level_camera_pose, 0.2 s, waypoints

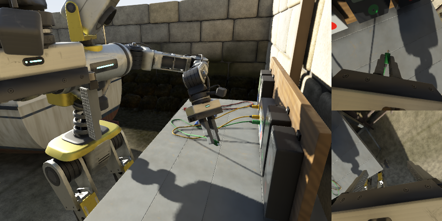R -148 130 223, 0 100 0, -66 0 -75, 110. L 140 335 592, 26 87 -43, -85 0 -52, 14. Base. Camera 422, -2 36 93, 100 4 0
R463532306500600500434500425110 L535584398526587457415500448014 B500500500

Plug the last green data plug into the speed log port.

R463533306500600500435500424110 L537581393538587467434500425001
